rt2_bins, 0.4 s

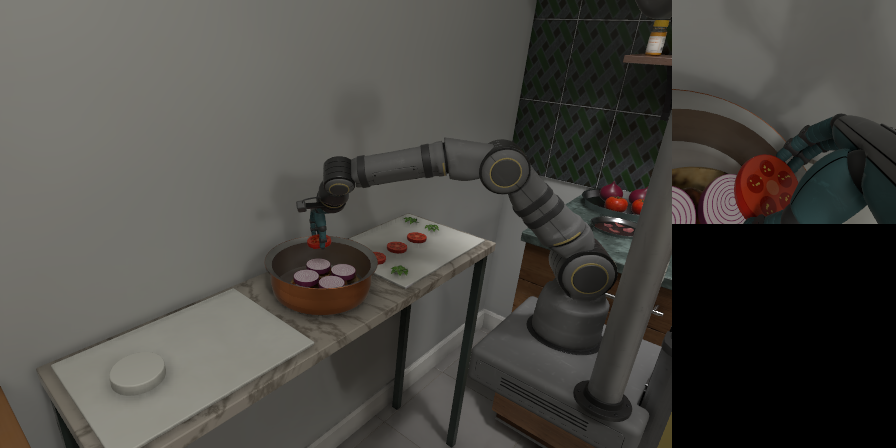R 567 231 115, 1 0 -100, 86 -51 1, 52, tips 13 7 104, 18 72 105, 4 71 105. Base. Camera -152 936 586, 63 -67 -40, -72 -69 2

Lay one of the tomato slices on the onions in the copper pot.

0 128 128 94 128 128 128 135 128 128 128 128 128 128 128 128 128 128 128 128
